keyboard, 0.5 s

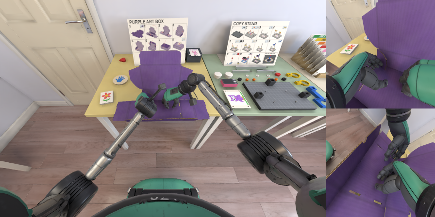R 41 500 399, 2 99 11, -100 1 3, 16, tips 15 30 126, 21 60 126, 4 61 126, -12 62 122, -27 64 110. L -68 477 408, 30 87 39, 71 7 -70, 48, tips 15 -15 125, 21 -77 126, 4 -79 125, -12 -80 122, -27 -81 110. Base. Head 0 45. Camera 1279, 0 79 61, 100 0 0

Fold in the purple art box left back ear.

R> z10 thumb 0 2 -1 index 0 1 0 L> a2 r13 w3 e4 j1 index 0 -2 0
